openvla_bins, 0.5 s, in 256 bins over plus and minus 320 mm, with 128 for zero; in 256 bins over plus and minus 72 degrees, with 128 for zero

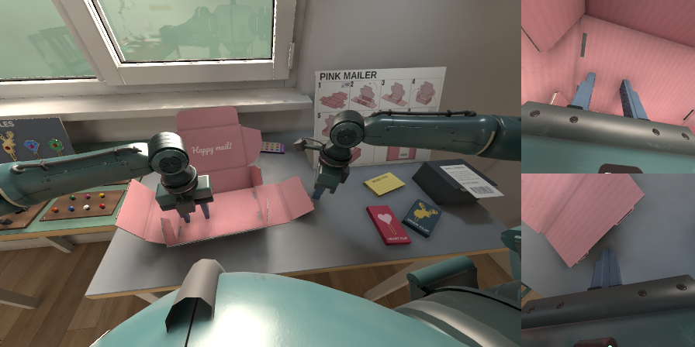R 158 59 516, -8 72 69, 32 -64 70, 0. L -167 110 480, 0 70 71, 97 -17 17, 39. Base. Head -15 45. Camera 430, 0 -71 -70

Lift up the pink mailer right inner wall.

116 129 127 132 68 125 0 128 128 128 128 128 128 93 128 128 128 128 128
